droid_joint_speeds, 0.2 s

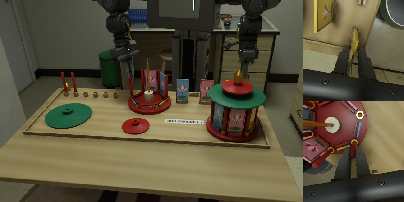R joints 101 14 -105 88 -66 10 -83, 570 -61 139, 7 19 -98, 94 -35 0, 11. L joints 117 58 -128 136 -70 -1 89, 365 368 116, 0 0 -100, -96 -28 0, 18. Torso joints 695. Base. Camera 1472 455 595, -79 -37 -49, -40 91 -4

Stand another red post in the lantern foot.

[-0.04, 0.00, -0.01, 0.01, 0.02, -0.04, 0.00, 1.00, -0.07, 0.00, -0.01, -0.03, 0.03, -0.07, -0.03, 0.84, 0.000, 0.000, 0.000, 0.00]
